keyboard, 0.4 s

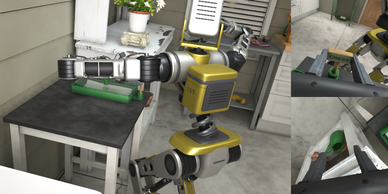R 245 386 1449, -21 95 21, -71 0 -71, 60. L 33 515 1306, 95 32 -2, -3 0 -100, 49. Base. Camera 609, 5 41 91, 99 -12 0

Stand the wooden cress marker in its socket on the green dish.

L> f9 x10
